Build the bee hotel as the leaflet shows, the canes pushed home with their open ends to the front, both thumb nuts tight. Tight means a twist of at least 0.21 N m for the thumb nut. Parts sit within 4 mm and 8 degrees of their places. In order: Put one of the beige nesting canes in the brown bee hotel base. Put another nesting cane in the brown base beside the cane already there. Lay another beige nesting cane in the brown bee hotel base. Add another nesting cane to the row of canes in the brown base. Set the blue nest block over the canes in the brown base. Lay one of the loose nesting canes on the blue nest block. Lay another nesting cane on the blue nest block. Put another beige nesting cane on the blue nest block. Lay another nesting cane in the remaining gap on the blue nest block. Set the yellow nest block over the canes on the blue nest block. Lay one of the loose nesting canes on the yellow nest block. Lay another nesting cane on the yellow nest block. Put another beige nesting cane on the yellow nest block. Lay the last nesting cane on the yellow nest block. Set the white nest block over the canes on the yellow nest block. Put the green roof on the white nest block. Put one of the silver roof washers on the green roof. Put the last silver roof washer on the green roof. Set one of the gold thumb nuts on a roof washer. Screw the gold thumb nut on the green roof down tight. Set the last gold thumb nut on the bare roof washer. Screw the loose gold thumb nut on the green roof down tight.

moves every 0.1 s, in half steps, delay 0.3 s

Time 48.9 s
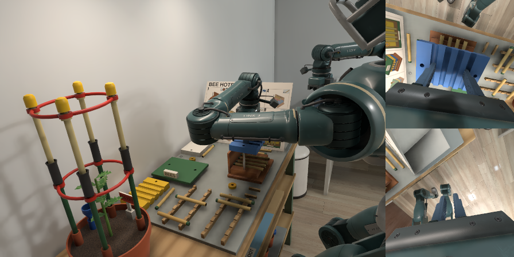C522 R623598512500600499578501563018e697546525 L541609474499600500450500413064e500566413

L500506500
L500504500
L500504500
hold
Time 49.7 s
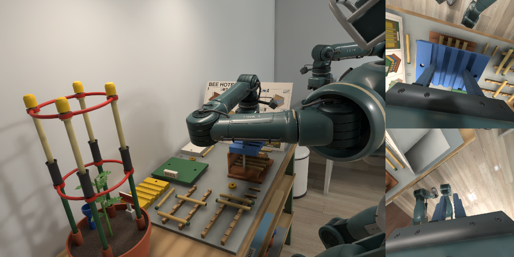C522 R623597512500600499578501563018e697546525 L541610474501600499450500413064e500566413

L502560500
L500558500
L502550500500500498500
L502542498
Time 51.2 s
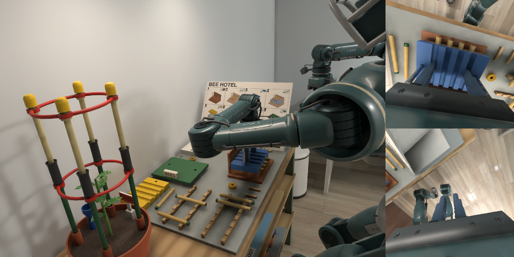C522 R623598512500600499578501563018e697546525 L542628474501600499450499414068e501575412

L494408500
L484406495500496500460
L457426485500476500460
L432456475500456500462
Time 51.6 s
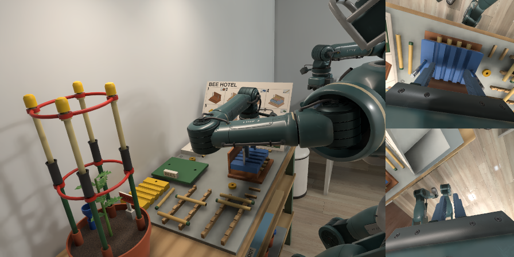C522 R623598511500600499578501563018e697546525 L541619474501600499450500414068e500572412

L414490469500444500500
L406512467500442500500
L404524465500442500500e490500427
L404526465500442500500
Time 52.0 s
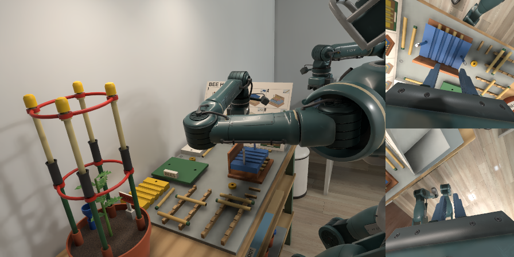C522 R623597512500600499578501563018e697546525 L529606469501600499474500403037e497565403

L406524467500444502500
L406526467500444502500
L404526467500444502500
L404526467500444500500
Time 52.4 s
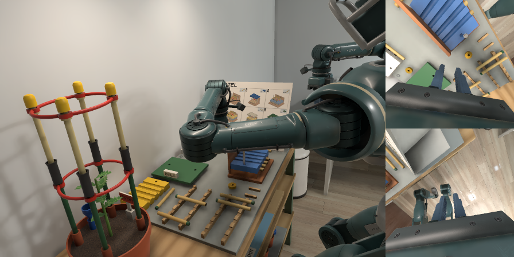C522 R623597512500600499578501563018e697546525 L511610462501600500512499401026e496565391

L404524467500442500500
L404524467500442502500
L404524467500444502500
L408524467502446502500
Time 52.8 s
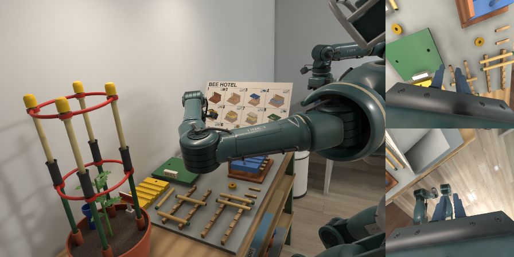C522 R623598512500600499578501563018e697546525 L491616455501600500551499414026e496567381

L416522469502450502500
L432516475500458502500
L461510485500476500500
L486504495
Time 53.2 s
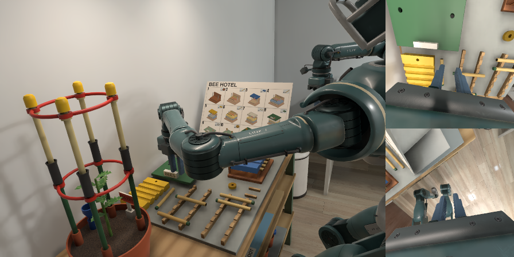C522 R623598512500600499578501563018e697546525 L471621447500600500581500441026e497568377

hold
hold
L502528500500500500497
L500556498
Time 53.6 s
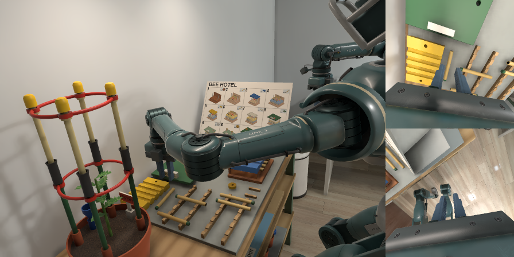C522 R623598512500600499578501563018e697546525 L464623444500600500589500454026e497569377

L500564496
L500554498
L502544500
L500536500
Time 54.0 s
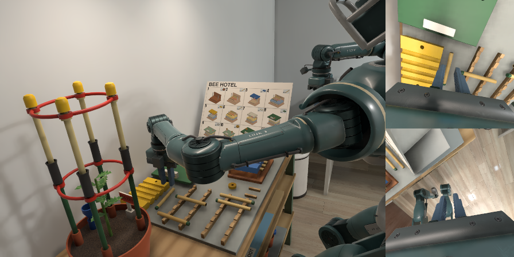C522 R623598512500600499578501563018e697546525 L464630444500600500589500454023e497571377

L500524500
L500514500
hold
hold
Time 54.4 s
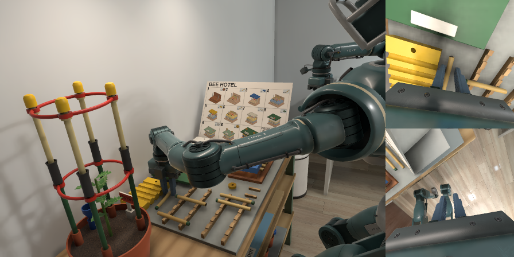C522 R623598512500600499578501563018e697546525 L464639444500600500589500454023e497574377

L500500500500500500477
hold
hold
hold
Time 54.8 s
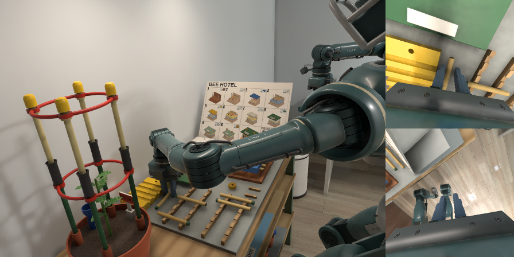C522 R623598512500600499578501563018e697546525 L464640443500600500589500454022e497574377

hold
hold
L514470503500506500500e498480494
L532440506500516500500e499472486
L561434511500534500500
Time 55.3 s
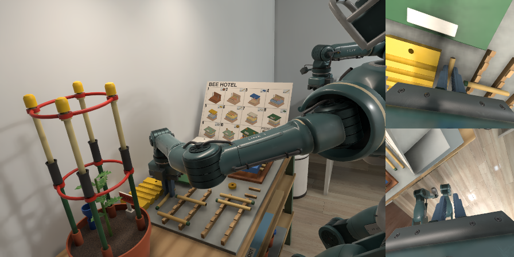C522 R623598512500600499578501563018e697546525 L464640443500600500589500454010e497574377

L585448515500550500500
L599454518498558500500
L601454518498558500500
L603456520498558500500
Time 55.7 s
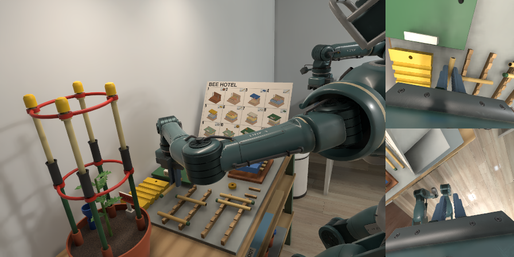C522 R623598512500600499578501563018e697546525 L476628446500600500576501435010e497570374

L601456520500558498500
L601456518500558498500
L601454518500558500500
L601454520498558500500
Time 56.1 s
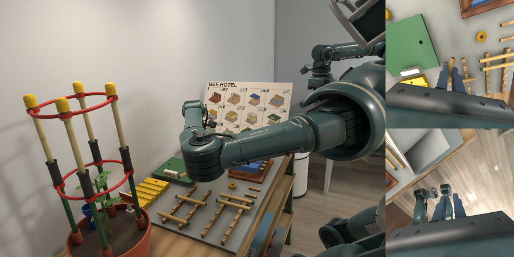C522 R623598512500600499578501563018e697546525 L495620450499600500547500412010e497568375

L599456520498556500500
Re498500500 L599456520498556500500e497482560
L599458518500558498500e503478568
L599462518498562498500
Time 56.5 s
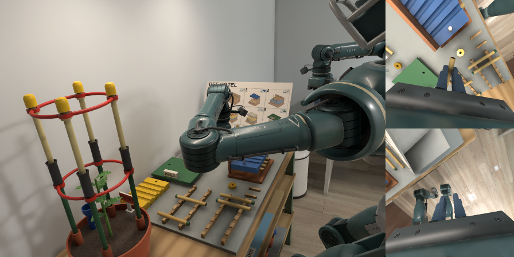C522 R623598512500600499578501563018e697546525 L516610454499600500507500400010e496567382

L597472518500562500500
L573510514500542500500
L543542509500520498500
L518538503500506498500
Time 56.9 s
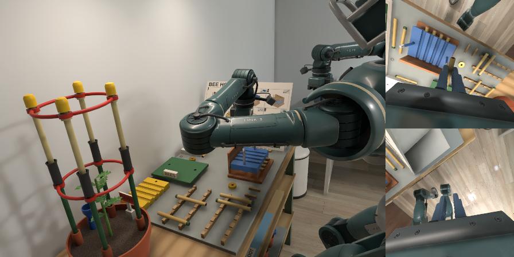C522 R623597512500600499578501563018e697546525 L537601459500600500463500407010e496563396

hold
hold
hold
L500536502
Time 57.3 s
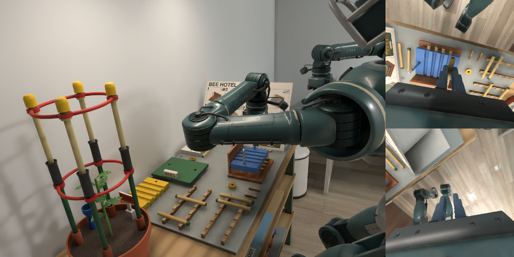C522 R623598512500600499578501563018e697546525 L545607460500600500450500414010e498565404

L500568502
L498578502
L498564502
L498548502
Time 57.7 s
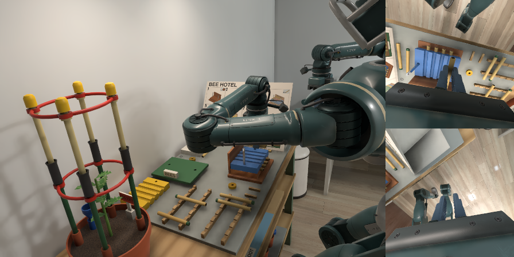C522 R623598512500600499578501563018e697546525 L545614461500600500450500413010e498569404

L496532502
L494516504
L494506504
L496502504
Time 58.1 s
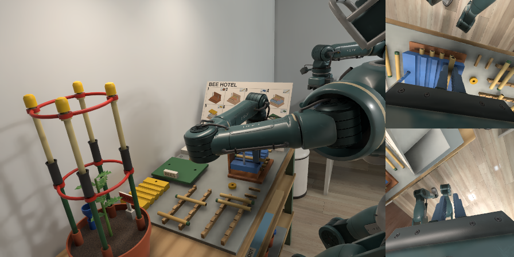C522 R623598512500600499578501563018e697546525 L545624461500600500450500413010e498573403

L498500502500500498510
L500500500500500498507
hold
hold
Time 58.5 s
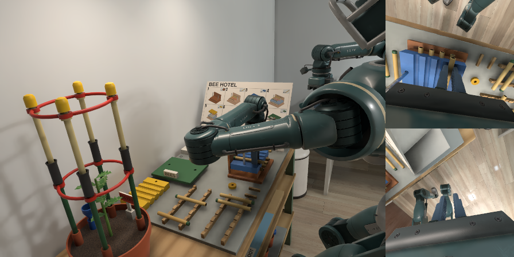C522 R623598512500600499578501563018e697546525 L544626462500600500450500413010e498574402

hold
hold
L500468500
L500436500
L496414498500500502500e497454508
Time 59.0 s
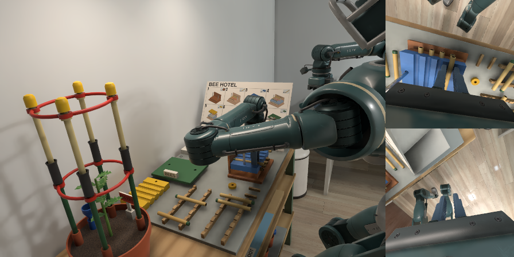C522 R623598512500600499578501563018e697546525 L544626461500600500450500413017e498574402

L489414491500500502509e498452500
L470432474e493466465
L449462454e489484429
L434498443e493496407
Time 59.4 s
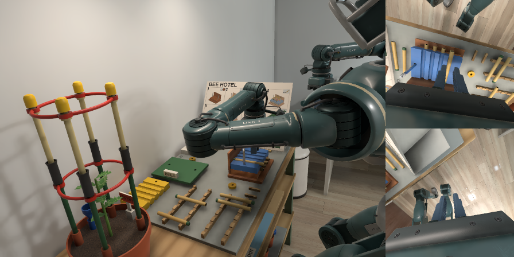C522 R623598512500600499578501563018e697546525 L543612461500600500450500413017e497569403

L432526443498502500500
L432538441
L432540441
L432540443500502500500
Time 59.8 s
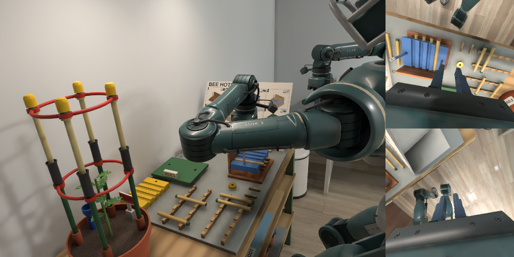C522 R623597512500600499578501563018e697546525 L532606451500600501450501413026e496564390

L434538443
L440534447
L451528458
L472516476
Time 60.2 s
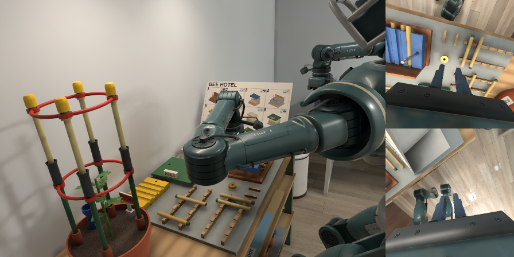C522 R623598512500600499578501563018e697546525 L518615439501600500449500414026e498566369

L491506491
hold
hold
hold
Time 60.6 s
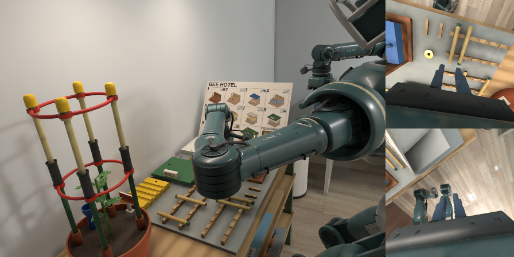C522 R623597511500600499578501563018e697546525 L510620431501600500448500414026e502566356

L500528500500500500497
L498554500500500500497
L498562500
L500554500
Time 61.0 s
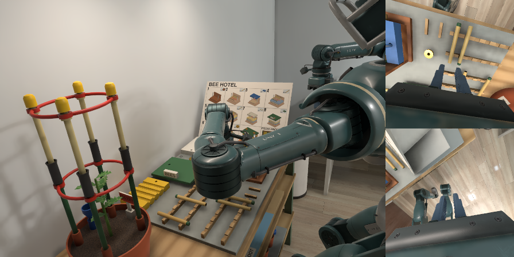C522 R623598512500600499578501563018e697546525 L510620431500600500449500414026e502566356

L502544500
L500534500
L500524502
L500514502
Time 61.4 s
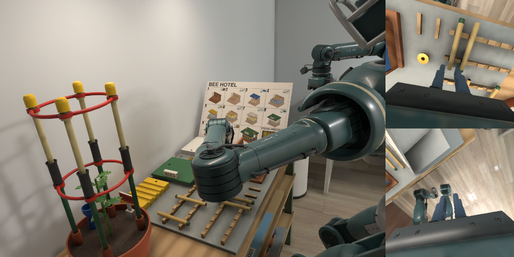C522 R623598512500600499578501563018e697546525 L509633431500600500449500414023e502568357

hold
hold
L500500498500500500477
hold
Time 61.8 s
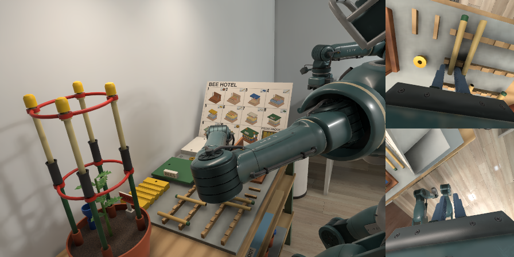C522 R623598512500600499578501563018e697546525 L509637431500600500449500414023e502569358

L500500500
hold
hold
hold
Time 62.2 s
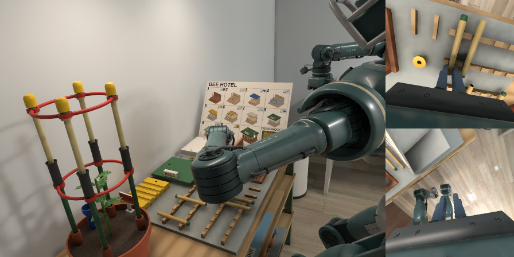C522 R623598512500600499578501563018e697546525 L509637431500600500449500414011e502569357

L500464500
L500428500
L500406500
L502400500500498500500
L511406509500490500500
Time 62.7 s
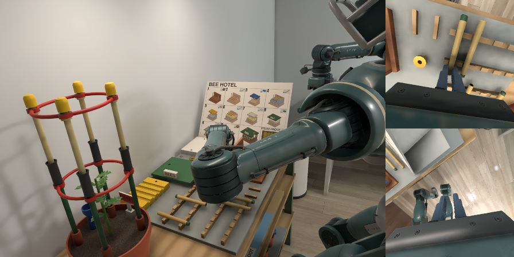C522 R623598512500600499578501563018e697546525 L509635431500600500449500414011e502569357

Re498500500 L525420520498476500500e485484533
L532446527498452500500
L534470529500428500500
L538488531502416498500
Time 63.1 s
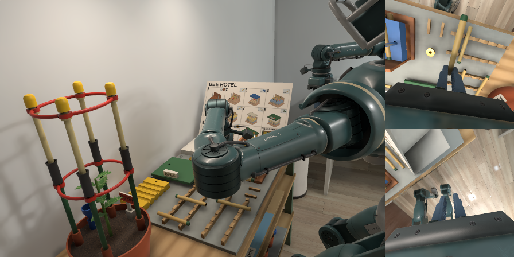C522 R623597511500600499578501563018e697546525 L510614432500600501451501413011e502565357

L541494535502412498500
L545500538500414500500
L547502540500414500500
L547502542502412498500e491496562
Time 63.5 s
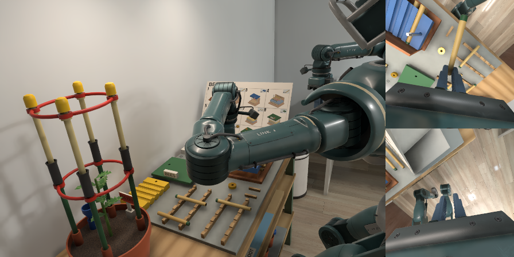C522 R623597511500600499578501563018e697546525 L518606438500600500495500400011e499564367

L547502540502412498500
L547500540502414498500
L549502540502414500500
L547502540502414500500
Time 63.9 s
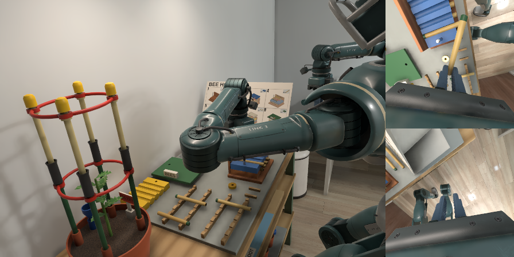C522 R623598512500600499578501563018e697546525 L527606447500600500555500416011e496564380

L547502540502412498500
L547500540500412498500e509490567
L549500540500412498500
L549500542502412500500
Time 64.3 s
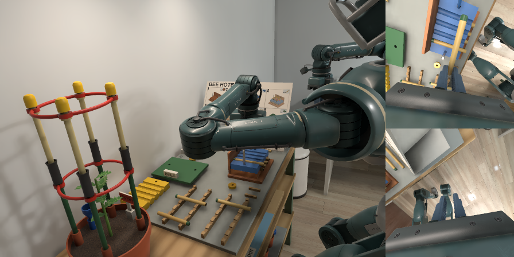C522 R623597512500600499578501563018e697546525 L537606455499600500593500464011e496564394

L547502540502412500500
L547502540502414498500
L547502540502414498500
L543500535500422498500
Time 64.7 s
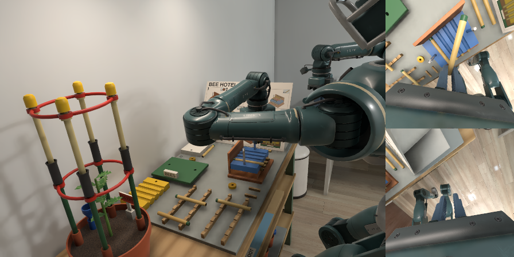C522 R623598512500600499578501563018e697546525 L548607464500600500596500527011e499563409

L536500529500436498500
L521500518500462500500
hold
hold
